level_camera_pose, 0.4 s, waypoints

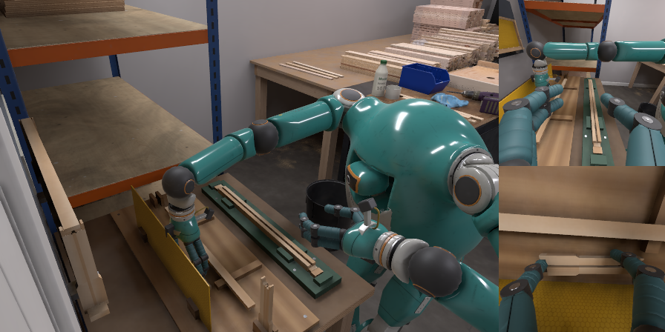R -152 656 661, 1 100 -1, 67 -2 -74, 107, tips 0 -61 148, 12 50 149, -12 76 145. L 141 441 570, -59 17 79, 80 0 60, 55, tips 0 37 145, 12 -35 146, -12 -35 146. Base. Camera 676, 0 50 87, 100 0 0
R462664415501600499567498426107t500500500i500500500m500500500 L535610392441517579580500560055t500500500i500500500m500500500 B500500500

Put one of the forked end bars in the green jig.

R462660415500600500567500425126t500484496i500523497m500512492
